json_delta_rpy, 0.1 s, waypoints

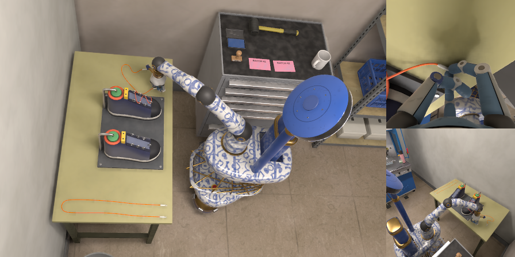R 528 -279 2, -7 -2 -100, -97 -24 7, 12, tips 0 28 100, 7 0 133, -7 0 133. Base. Camera 627 930 1962, -14 -44 -89, -99 -2 17

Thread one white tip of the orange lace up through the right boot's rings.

{"arm": {"position": {"x": -0.5, "y": -0.2, "z": 0.4}, "rotation": {"roll": 0.1, "pitch": -0.3, "yaw": 0.5}, "grip": 0.00, "index": {"index_x": -3.5, "index_y": -0.5, "index_z": -1.5}, "middle": {"middle_x": 3.0, "middle_y": 0.0, "middle_z": -1.5}}, "base": {"forward": -0.4, "left": -0.5, "turn_left": 0.0}}
